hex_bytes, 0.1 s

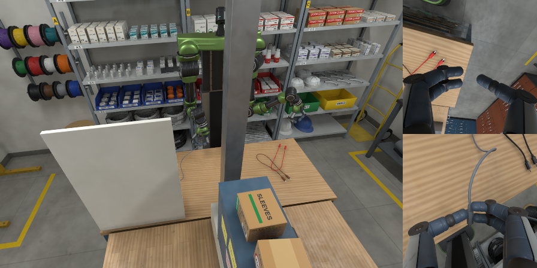R -57 1011 1129, -33 91 -26, -94 -27 23, 5, tips 0 -11 127, 12 10 129, -12 11 130. L 664 962 1308, 7 97 -21, 95 0 31, 22, tips 0 20 130, 12 -19 131, -12 -19 130. Base. Camera 1113, -2 63 78, 100 3 0

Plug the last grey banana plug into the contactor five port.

89B8C48177808EF69FFFF800800800800800800800800800800800800800800800D41800800800800800800800800800800800800
